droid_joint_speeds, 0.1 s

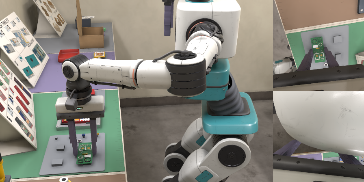R joints 127 32 -69 131 -40 96 -72, 185 -104 1059, 0 0 -100, 0 100 0, 128. L joints 119 84 -124 107 -89 84 126, 381 455 824, 0 -1 -100, 97 25 0, 44. Torso joints 278. Base. Camera 88 1206 1371, 16 -90 -41, -99 -17 -1

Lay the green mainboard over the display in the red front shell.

[0.00, 0.00, 0.00, 0.00, 0.00, 0.00, 0.00, 0.00, 0.04, -0.03, 0.07, 0.01, 0.05, 0.10, -0.05, 0.67, 0.000, 0.000, 0.000, 0.00]
